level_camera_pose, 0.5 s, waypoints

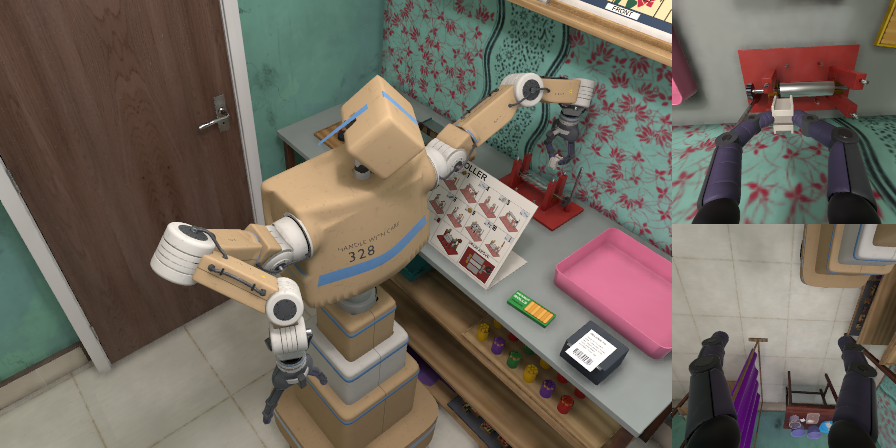R -104 1116 615, 0 100 0, 80 0 61, 126, tips 0 -74 146, 0 74 147. L 706 1136 1478, 1 100 1, -59 0 81, 16, tips 0 16 145, 0 -17 146. Base. Camera 1345, -1 69 72, 100 2 0
R474779404500600500580500561126t500500500i500500500 L676784620501600501441500581016t500500500i500500500 B500500500

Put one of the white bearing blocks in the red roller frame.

R474779404500600500580500560126 L676784620501600501441500581001t500468481i500545469 B520508500
